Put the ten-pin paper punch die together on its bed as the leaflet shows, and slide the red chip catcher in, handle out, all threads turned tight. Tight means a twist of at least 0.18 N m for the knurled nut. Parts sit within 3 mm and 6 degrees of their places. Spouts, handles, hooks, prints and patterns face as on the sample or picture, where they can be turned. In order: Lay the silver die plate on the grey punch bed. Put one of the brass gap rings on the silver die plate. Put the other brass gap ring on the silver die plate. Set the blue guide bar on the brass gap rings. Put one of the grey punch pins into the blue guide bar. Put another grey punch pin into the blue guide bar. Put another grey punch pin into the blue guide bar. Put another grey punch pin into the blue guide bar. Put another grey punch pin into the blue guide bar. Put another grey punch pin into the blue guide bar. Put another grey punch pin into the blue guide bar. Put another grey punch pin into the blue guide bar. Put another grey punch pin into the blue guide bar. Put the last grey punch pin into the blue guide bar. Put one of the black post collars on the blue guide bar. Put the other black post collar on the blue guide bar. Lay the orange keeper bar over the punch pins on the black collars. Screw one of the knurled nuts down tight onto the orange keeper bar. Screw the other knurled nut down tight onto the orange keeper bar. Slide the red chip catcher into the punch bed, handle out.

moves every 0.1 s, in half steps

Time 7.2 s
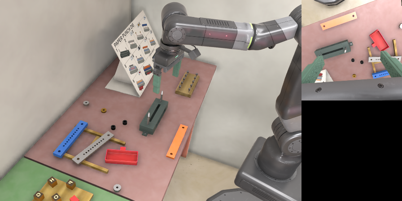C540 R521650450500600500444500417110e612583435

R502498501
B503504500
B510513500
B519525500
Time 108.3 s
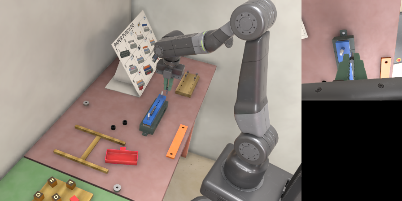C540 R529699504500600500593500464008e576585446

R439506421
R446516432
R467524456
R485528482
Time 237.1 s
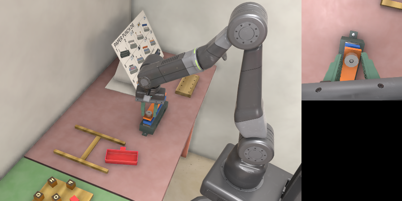C540 R510706469500600500400500499036e569586434

R502498501500390500500
R502500501500388500500
R502500501500388500500
R501500498500388500500
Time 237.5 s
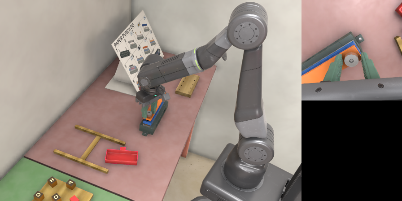C540 R510706469500600500433500426036e569586434

R501498498500388500500
R502498501500390500500
R502498501500390500500
R502500501500388500500
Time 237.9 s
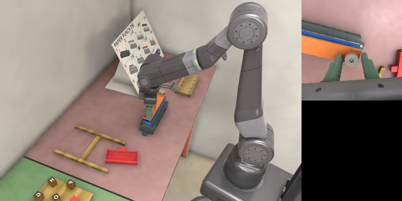C540 R510706469500600500508500400036e569586434

R501500498500388500500
R503498499502388501500
R502498501502388501500
R502498501500390500500
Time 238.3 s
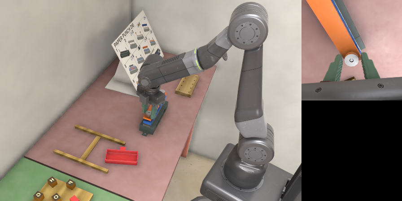C540 R510706469500600500579500439036e569585434

R500500500500390500500
R501500498500388500500
R503500499500388500500
R502498501500388500500
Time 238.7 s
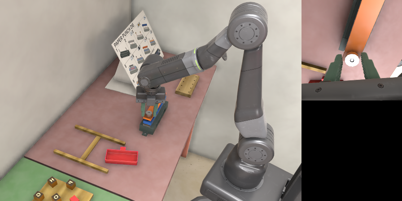C540 R510706469500600500599500516036e569585434

R502498501500388500500
R500498500500390500500
R501500498500390500500
R503500499500416500500
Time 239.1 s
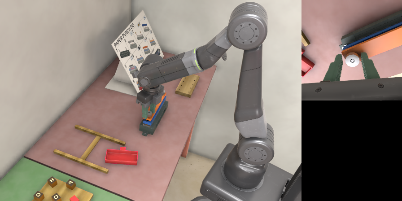C540 R509706469500600500564500577036e569586434

R502500501500460500500
R502498501
R502498501500500500464
hold
hold
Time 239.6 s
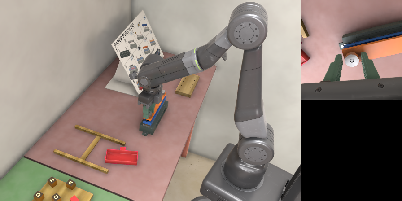C540 R510706469500600500549500587036e569586434

R501500498
hold
hold
hold
R501500498500530500500
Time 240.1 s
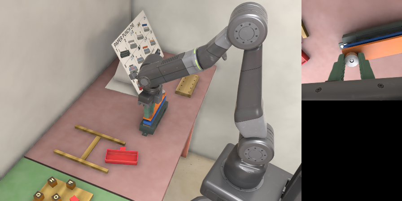C540 R510706469500600500550500587025e569586434

R501500498500574500500
R501500498500602500500
R501500498500610500500
R501500498500612500500
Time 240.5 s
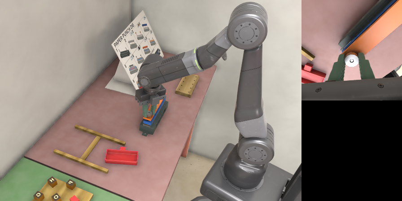C540 R510706469500600500592500540025e569586434

R501500498502614501500
R501500498502614501500
R501500498500614500500
R501500498500612500500
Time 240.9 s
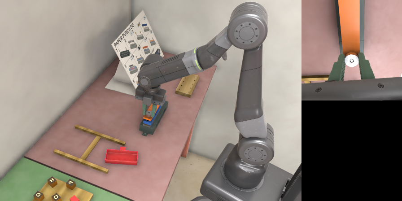C540 R510706469500600500591500459025e569586434

R501500498500612500500
R501500498500612500500
R501500498500612500500
R501500498500612500500
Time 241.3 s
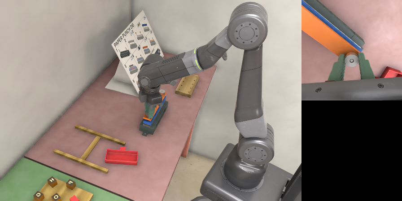C540 R510706469500600500542500409025e569585434

R501500498500612500500
R501500498500612500500
R501500498500612500500
R501500498500612500500
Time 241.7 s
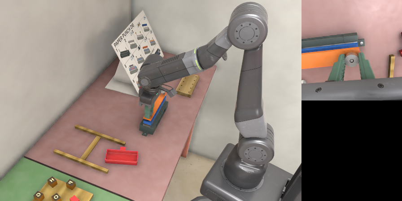C540 R510706469500600500452500412025e569585434

R501500498500612500500
R501500498500612500500
R500500500500612500500
R500500500500612500500
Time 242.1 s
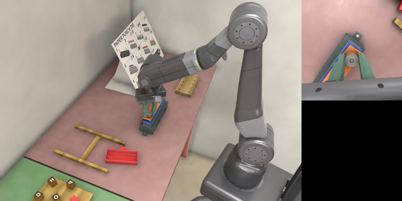C540 R510706469500600500406500466025e569586434

R500500500500610500500
R501500498500610500500
R501500498500612500500
R501500498500612500500
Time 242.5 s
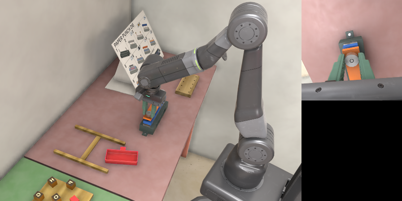C540 R510706469500600500411500545025e569586434

R501500498500612500500
R501500498500612500500
R501500498500612500500
R501500498500582500500
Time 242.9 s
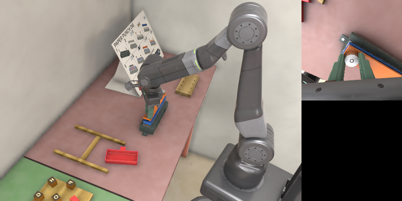C540 R510706469500600500483500599025e569586434

R501500498500538500500
R501500498500510500500
hold
R501500498500500500511
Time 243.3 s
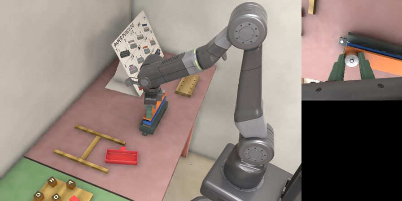C540 R510706469500600500500500600025e569586434

hold
hold
hold
hold
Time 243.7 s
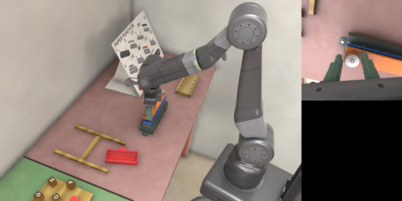C540 R509706469500600500500500600036e569586434

R502500501500470500500
R502500501500426500500
R502498501500398500500
R503498499500390500500
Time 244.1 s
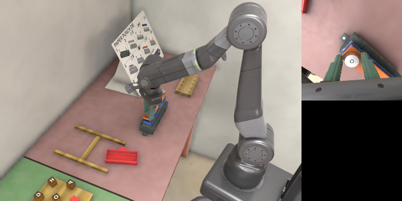C540 R510706469500600500448500585036e569586434

R503498499500388500500
R500500500500388500500
R500500500500388500500
R502500501500390500500
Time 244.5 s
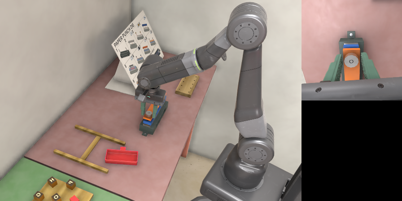C540 R509706469500600500404500529036e569586434

R503498499500390500500
R503498499500388500500
R500498500500388500500
R500500500500388500500
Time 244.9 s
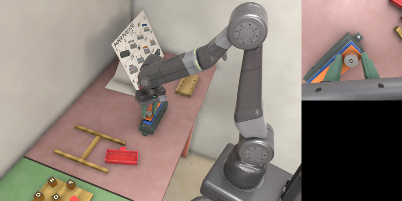C540 R509706469500600500419500441036e569586434

R502500501500388500500
R503500499500390500500
R502498501500390500500
R502498501500388500500
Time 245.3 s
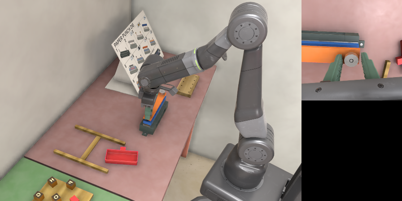C540 R510706469500600500488500401036e569586434

R502500501500388500500
R501500498500388500500
R501498498502388501500
R502498501502388501500
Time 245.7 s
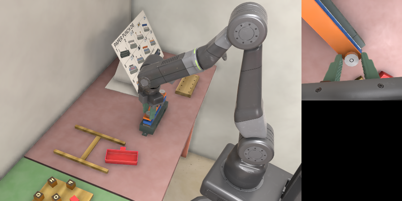C540 R510706469500600500565500424036e569586434

R502500501500390500500
R502500501501390498500
R501498498500388500500
R501498498500388500500
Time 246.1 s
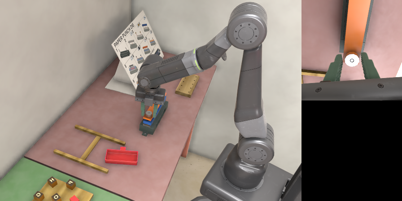C540 R509706469500600500600500496036e569586434

R502498501500408500500
R502500501500438500500
R502500501500456500500
R503500499500462500500
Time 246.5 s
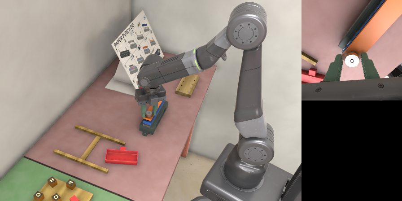C540 R510706469500600500591500541036e568586434

R501498498500464500500
R501498498500464500500
R502498501500446500500
R502500501500416500500
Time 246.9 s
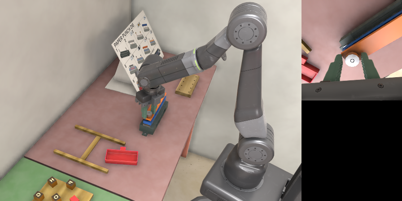C540 R510706469500600500571500571036e569586434

R502500501499424502500
R501500498499462502500
hold
R502498501500500500464
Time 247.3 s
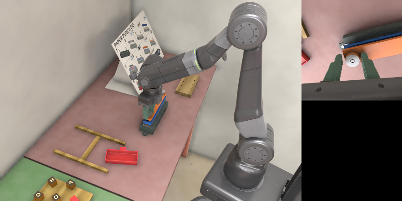C540 R509706469500600500550500587036e569586434

R502498501
hold
hold
hold
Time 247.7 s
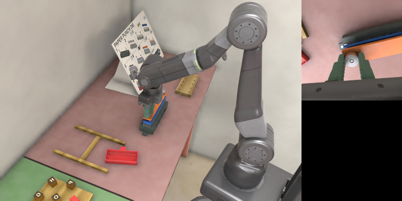C540 R510706469500600500550500587025e569586434

R501500498500528500500
R501500498500572500500
R501500498500602500500
R501500498500612500500
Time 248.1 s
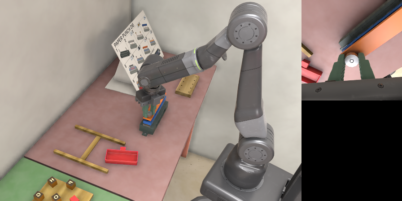C540 R510706469500600500587500549025e569586434

R501500498500614500500
R501500498500612500500
R501500498500612500500
R501500498500614500500
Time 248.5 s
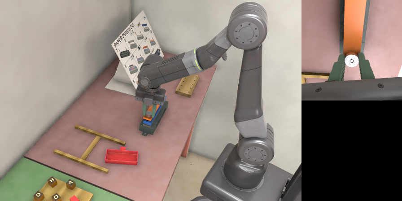C540 R510706469500600500598500479025e569586434

R501500498500614500500
R501500498500612500500
R501500498500612500500
R501500498500614500500
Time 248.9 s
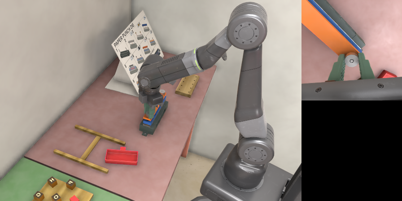C540 R510706469500600500542500409025e569586434

R501500498500614500500
R501500498500612500500
R501500498500612500500
R501500498500614500500
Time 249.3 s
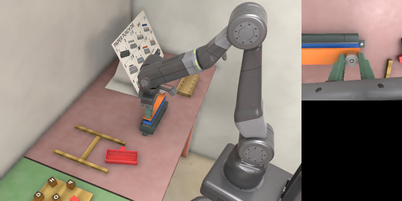C540 R510706469500600500462500407025e569586434

R501500498500614500500
R501500498500612500500
R501500498500612500500
R501500498500612500500
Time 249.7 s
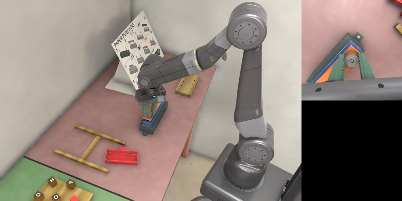C540 R510706469500600500406500465025e569586434

R501500498500612500500
R501500498500614500500
R501500498500614500500
R501500498500612500500
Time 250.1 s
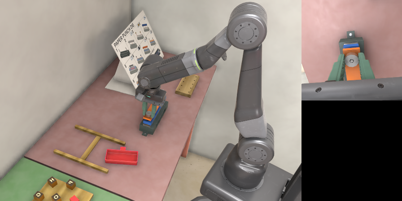C540 R510706469500600500407500536025e569586434

R501500498500612500500
R501500498500612500500
R501500498500612500500
R501500498500612500500
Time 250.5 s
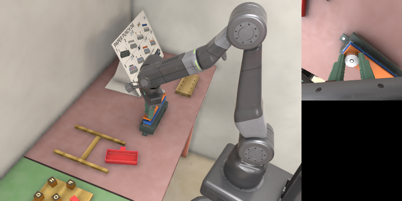C540 R510707469500600500472500596025e569586434

R501500498500584500500
R501500498500540500500
hold
hold
R501500498500500500511
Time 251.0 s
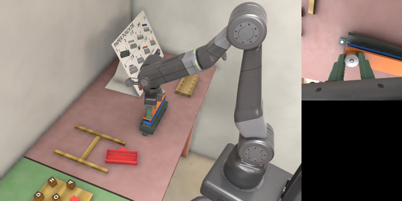C540 R510707469500600500500500600025e569586434

hold
hold
hold
R502500501500490500500
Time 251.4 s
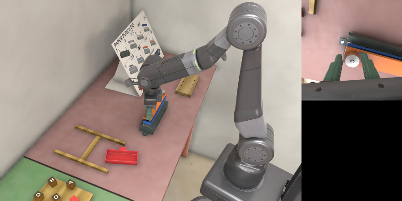C540 R510707469500600500499500600036e568586434

R502500501500450500500
R502498501500410500500
R501498498500392500500
R501498498500396500500
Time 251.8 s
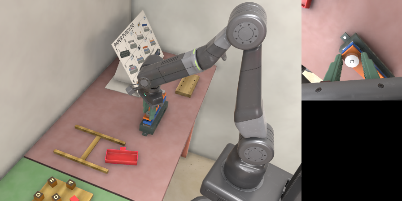C540 R509707469500600500440500580036e568586434

R502500501500422500500
R502500501500448500500
R502498501500462500500
R503498499500464500500
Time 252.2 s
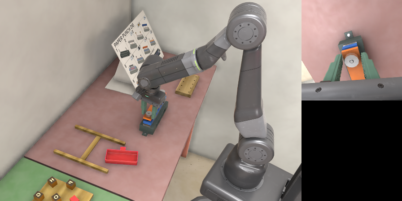C540 R510707469500600500414500550036e568586434

R502498501500464500500
R500500500500464500500
R500500500500464500500
R501500498500464500500
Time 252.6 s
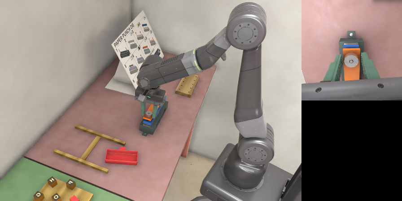C540 R509707469500600500403500525036e568586434

R503498499500462500500
R503498499500462500500
R502498501500464500500
R502500501500458500500
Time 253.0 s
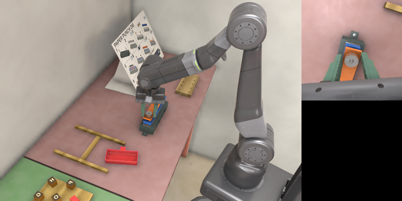C540 R510707469500600500400500497036e568586434

R502500501500430500500
R501500498500404500500
R501498498500392500500
R502498501500388500500
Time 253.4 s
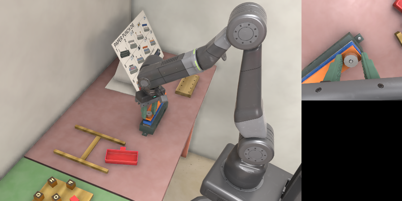C540 R509707469500600500419500441036e568586434

R502498501500388500500
R502500501500396500500
R501500498500422500500
R503500499500448500500
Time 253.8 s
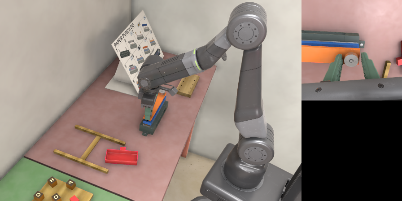C540 R509707469500600500482500402036e568586434

R502498501500462500500
R502498501500464500500
R500500500500464500500
R501500498500464500500
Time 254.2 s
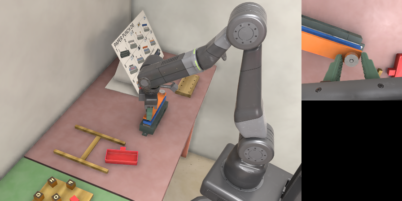C540 R509707469500600500510500400036e568586434

R503498499500464500500
R502498501500464500500
R502500501500464500500
R500500500500464500500
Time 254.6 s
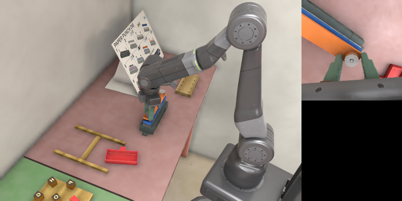C540 R510707469500600500536500407036e568586434

R501498498500462500500
R503498499500456500500
R502500501500430500500
R502500501500404500500
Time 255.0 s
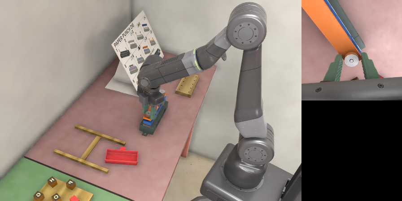C540 R510707469500600500572500431036e568586434

R500498500500392500500
R503498499500396500500
R503498499500422500500
R502500501500448500500
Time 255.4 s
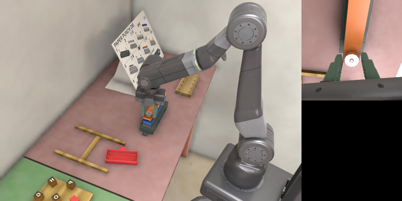C540 R510707469500600500599500485036e568586434

R500500500500460500500
R500500500500464500500
R503498499499464502500
R503498499499458502500
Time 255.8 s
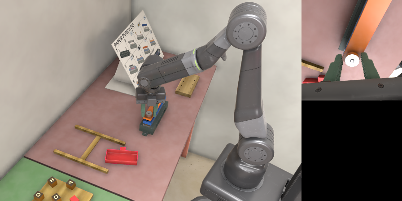C540 R510707469500600500598500518036e568586434

R502498501500430500500
R500500500502404501500
R500500500500392500500
R503498499500400500500
